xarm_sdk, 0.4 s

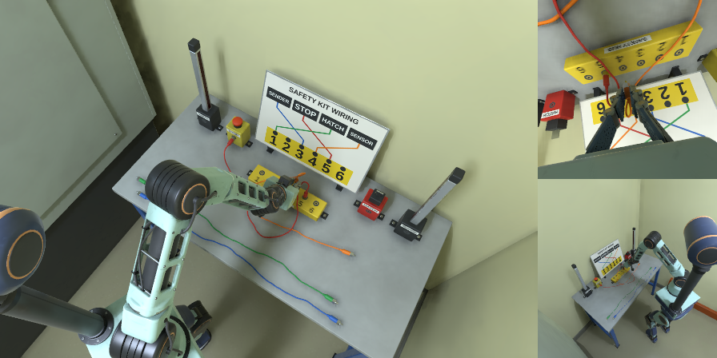R 613 207 937, 62 26 -74, -38 92 1, 13. Base. Camera 197 -212 2088, 28 37 -89, 81 -58 1
arm.set_servo_cartesian([613.3, 207.2, 937.4, 179.5, 42.3, -157.8])
arm.set_gripper_position(77)
base.move(0.0, 0.0, 0.0)

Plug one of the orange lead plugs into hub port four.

arm.set_servo_cartesian([614.2, 205.5, 935.7, 180.1, 42.0, -157.4])
arm.set_gripper_position(0)
base.move(0.2, 0.1, 0.0)
